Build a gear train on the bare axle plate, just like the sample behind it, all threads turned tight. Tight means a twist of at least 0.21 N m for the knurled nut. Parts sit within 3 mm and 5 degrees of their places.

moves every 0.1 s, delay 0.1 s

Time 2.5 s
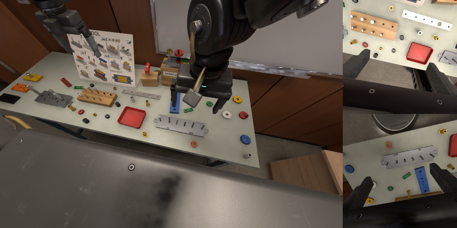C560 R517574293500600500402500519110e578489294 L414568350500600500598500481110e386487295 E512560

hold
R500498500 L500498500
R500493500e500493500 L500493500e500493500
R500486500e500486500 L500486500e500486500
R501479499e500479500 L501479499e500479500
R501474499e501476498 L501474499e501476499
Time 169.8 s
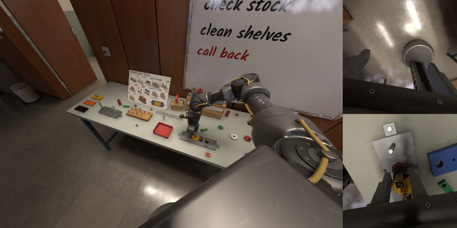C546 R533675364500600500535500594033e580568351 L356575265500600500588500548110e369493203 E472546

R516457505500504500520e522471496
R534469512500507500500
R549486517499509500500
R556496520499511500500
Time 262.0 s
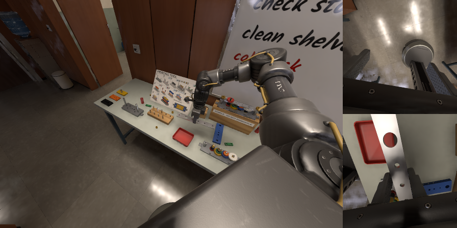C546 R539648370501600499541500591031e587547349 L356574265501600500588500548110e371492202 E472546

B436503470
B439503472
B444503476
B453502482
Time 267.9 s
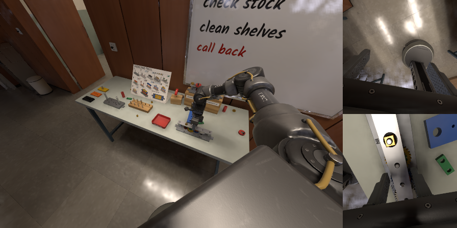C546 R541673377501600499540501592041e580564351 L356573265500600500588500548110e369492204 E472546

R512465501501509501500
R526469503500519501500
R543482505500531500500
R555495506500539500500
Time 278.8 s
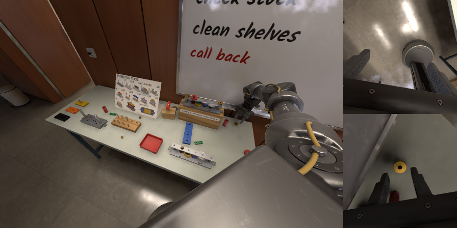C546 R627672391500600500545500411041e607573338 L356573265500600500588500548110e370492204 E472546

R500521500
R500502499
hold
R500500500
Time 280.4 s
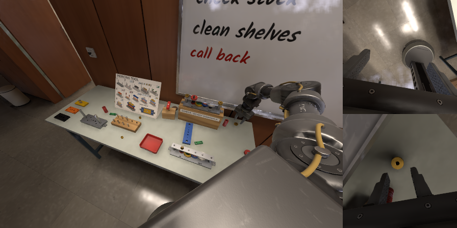C546 R625668388506600506557502418041e617567331 L356573265500600500588500548110e370492203 E472546

R500496500503494496500
R500496500503494496500
R500495501503494496500
R499495501503493496500
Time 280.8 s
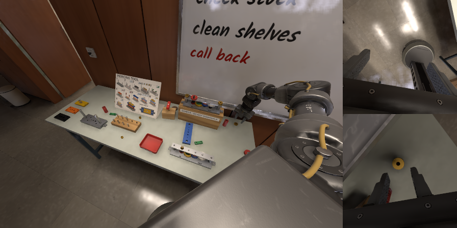C546 R625666388511599511564502423041e620565329 L356573265500600500588500548110e370492204 E472546

R500496500503494496500
R500496500503494496500
R499496500502494496500
R499496500502495496500
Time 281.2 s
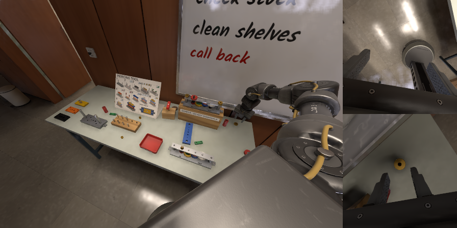C546 R625664389516597517570501429041e623563327 L356573265500600500588500548110e370492204 E472546

hold
R500499500
hold
hold
R501508501500499500500
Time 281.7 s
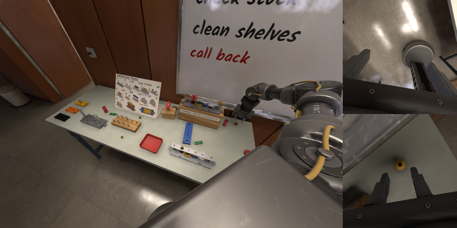C546 R625664389518597519573500431041e624563326 L356573265500600500588500548110e370492204 E472546

R502516503
R503521503
R503521503
R503521503
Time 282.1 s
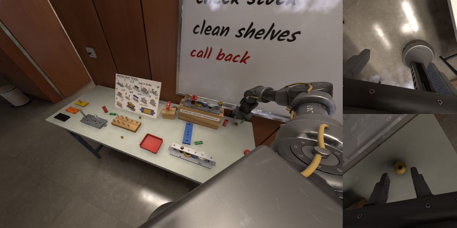C546 R626670390517597519573500432041e621565327 L356573265500600500588500548110e370492204 E472546

R503520502
R502518502
R502515501
R501511502
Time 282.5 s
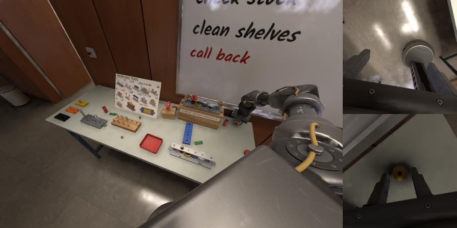C546 R627678391517597519573500432041e618570330 L356573265500600500588500548110e370492204 E472546

R501509501
hold
R501502500
hold
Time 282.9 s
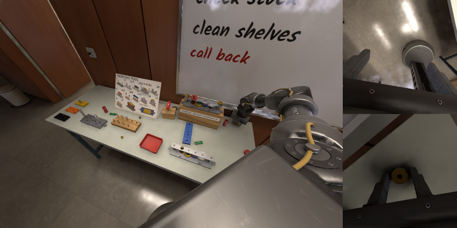C546 R627681391517597519573500432041e616573331 L356573265500600500588500548110e370492203 E472546

hold
hold
R500499500500500500478
hold
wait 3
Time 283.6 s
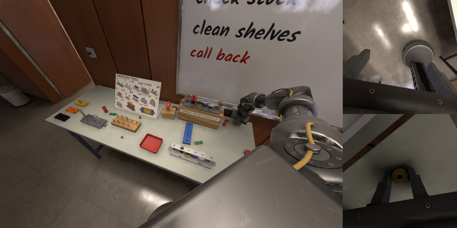C546 R627681391517597519573500432030e616572331 L356573265500600500588500548110e370492204 E472546

hold
R499496499
R499488499
R498481498
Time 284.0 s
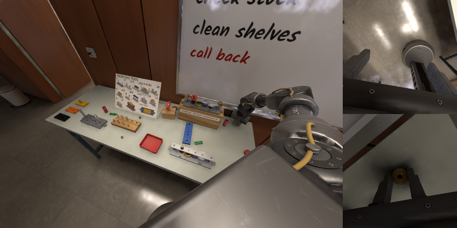C546 R627680391518597519573500432029e616572331 L356573265500600500588500548110e370492203 E472546

R497477497
R496473496
R495470495499501501500
R494471492497501503500
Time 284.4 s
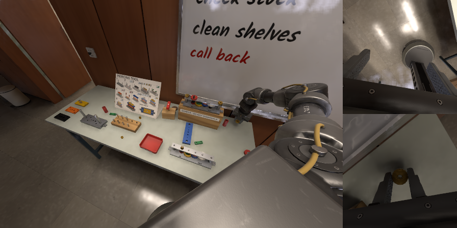C546 R626670390517597519573500432029e620567328 L356573265500600500588500548110e370492204 E472546

R493477490493500506500
R493484488490500509500
R493489488489500510500
R494492490490500509500
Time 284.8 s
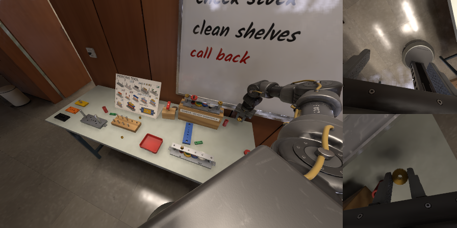C546 R623661385507599507573500432029e623562327 L356573265500600500588500548110e370492204 E472546

R495494492492500507500
R497496494495500505500
hold
hold
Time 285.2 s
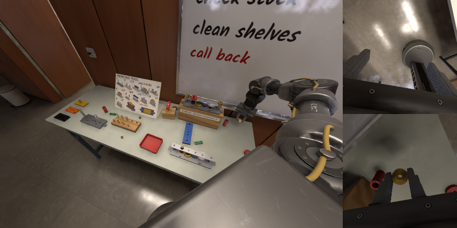C546 R622659383500600500573500432029e621562328 L356573265500600500588500548110e370492203 E472546

hold
hold
R500497500e500496501 L500498500
R500491500e499488501 L500491500e500491500
R500484500e499482501 L500484500e500484500
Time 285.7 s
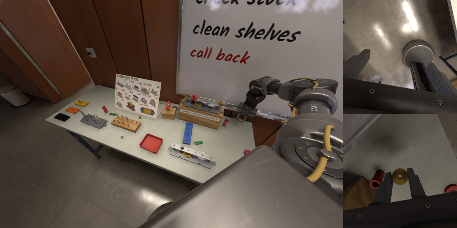C546 R622659383500600500573500432029e621563328 L356573265500600500588500548110e370492203 E472546

R500482500e499481501 L500482499e500482500
R500486499e500486500 L500487499e500487500
hold
hold
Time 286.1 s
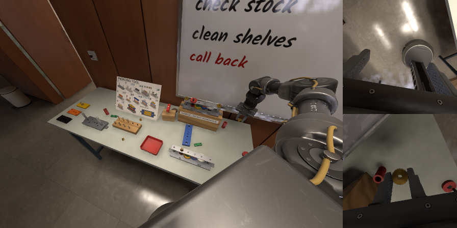C546 R622659383500600500573500432029e621562329 L356573265500600500588500548110e370492204 E472546

hold
hold
hold
R491499492500495500500
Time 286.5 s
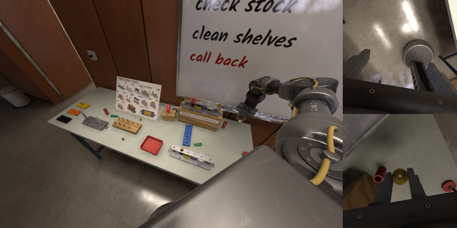C546 R622659383500600500573500432029e621561328 L356573265500600500588500548110e370492203 E472546

R481500484500489500500
R469501474500483500500
R462501468500479500500
R457501463500477501500
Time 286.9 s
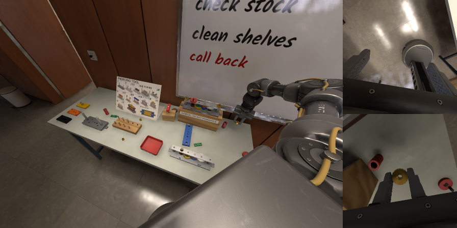C546 R613660376500600500583500445029e625560325 L356573265500600500588500548110e370492203 E472546

R456501462500476501500
R456501462499475501500
R455502462499475500500
R455502463499475500500
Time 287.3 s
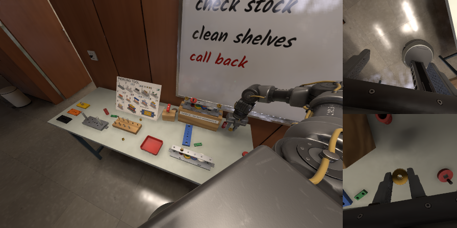C546 R596660361500600500597500476029e629560320 L356573265500600500588500548110e370492204 E472546

R455502462500475500500
R457501464500476501500
R460501466499478501500e489501514
R469501473499483501500
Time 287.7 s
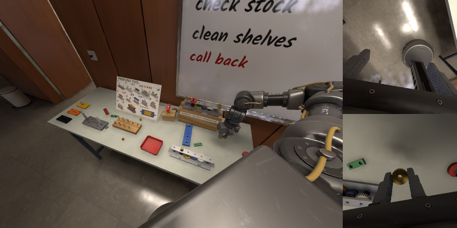C546 R579661346500600500600500509029e627561322 L356573265500600500588500548110e370492204 E472546

R478501482500488500500
R489501490500494500500
hold
hold
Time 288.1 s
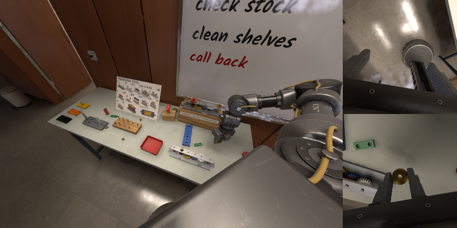C546 R571661339500600500597500524029e623562326 L356573265500600500588500548110e370492204 E472546

hold
hold
hold
B493500501
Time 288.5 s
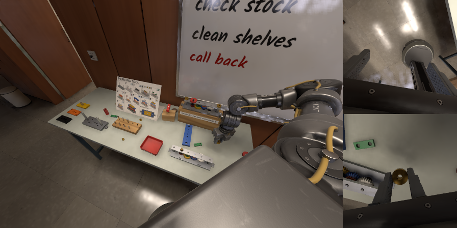C546 R571661339500600500597500524029e623562326 L356573265500600500588500548110e370492204 E472546

B480500502
B466500503
B454500504
B445500506
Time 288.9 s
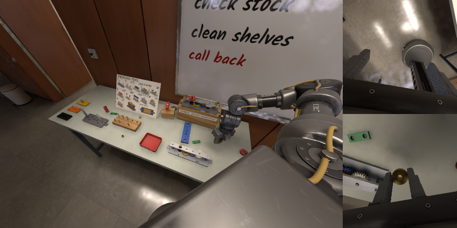C546 R572662338500600499597500524029e623562326 L356573264500600499588500548110e370492204 E472546

B439500507
B436500507
B438500506
B443500506
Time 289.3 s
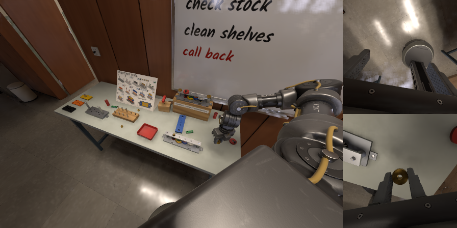C546 R571661339500600500597500524029e621562329 L356573265500600500588500548110e368492207 E472546

B453500505
B464500504
B477500503
hold
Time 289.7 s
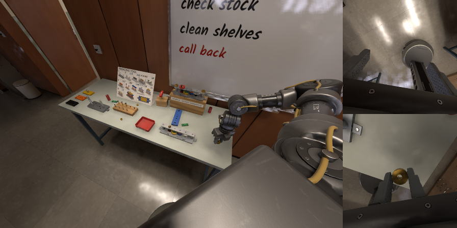C546 R571661340499600501597500524029e622562329 L356572265500600501588500548110e368492206 E472546

hold
hold
hold
hold
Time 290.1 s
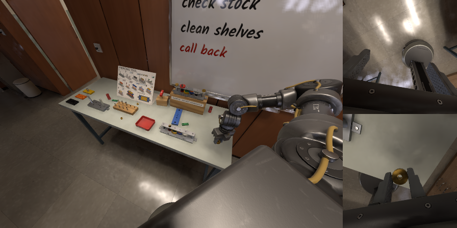C546 R572661338500600500597500524029e624562325 L356573264500600500588500548110e370492202 E472546

hold
hold
hold
hold
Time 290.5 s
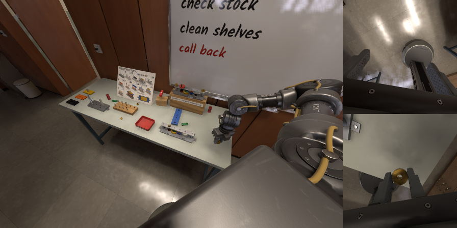C546 R571661339500600500597500524029e623562327 L356573265500600500588500548110e369492204 E472546

hold
hold
R492499504500497500500
R482500511500493500500
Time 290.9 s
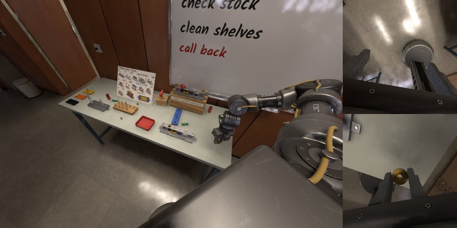C546 R571661339500600500597500524029e623562326 L356573265500600500588500548110e370492204 E472546

R470501519500489500500
R462501524500486500500
R457501526500485500500
R456500527501484500500
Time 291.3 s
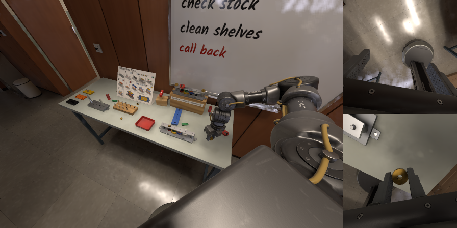C546 R559662346500600500592500539029e614563334 L356573265500600500588500548110e370492203 E472546

R458500525501485500500
R462500523501486500500e459499523
R471500518500489500500e470498516
R480500513500492500500
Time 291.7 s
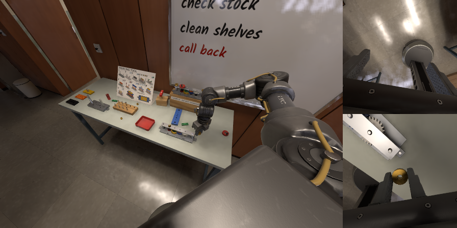C546 R543662356500600500582500557029e597564345 L356573265500600500588500548110e370492204 E472546

R489500506500496500500
hold
hold
hold
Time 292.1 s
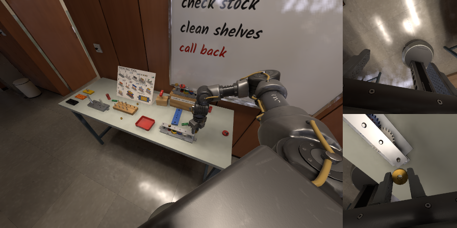C546 R539662358500600500579500561029e591564348 L356573265500600500588500548110e370492203 E472546

hold
R499502502502500502500
R498503504505499504500
R497504504507499505500
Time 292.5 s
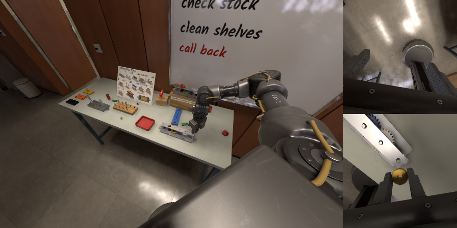C546 R539663359498600502579500561029e592565347 L356573265500600500588500548110e370492204 E472546

R497503504508500506500
R497504505507500506500
R496504505507500506500
R496504505507499506500
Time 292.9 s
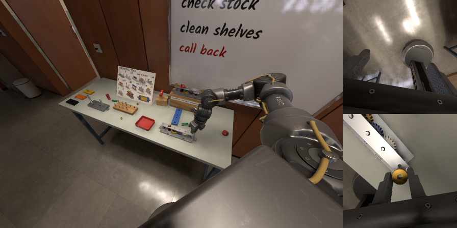C546 R537664361491599512579500562029e596566345 L356573265500600500588500548110e370492204 E472546

R497505504507500505500
R498508503505500504500
R499511501
R500510500
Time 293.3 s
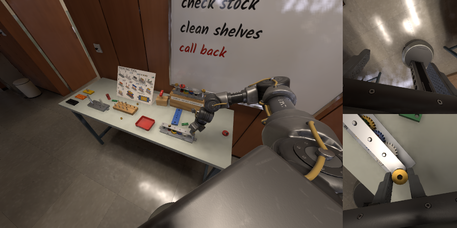C546 R536667362484597519579500562029e600569343 L356573265500600500588500548110e370492204 E472546

R500507500
R500505500
R500505500
hold
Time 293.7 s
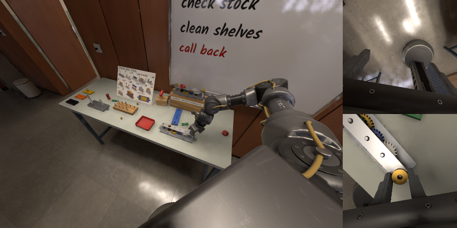C546 R536670362484597519578501562029e600571342 L356573265500600500588500548110e370492203 E472546

hold
hold
hold
R500501500500500500511
hold
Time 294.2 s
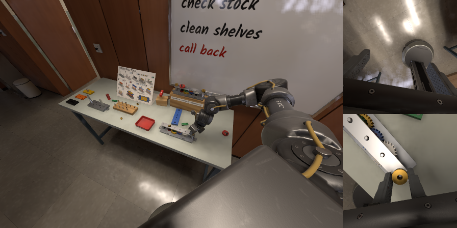C546 R536670362484597519578501562029e600571343 L356573265500600500588500548110e370492204 E472546

hold
hold
R500500500500500499500
R500500500499500498500
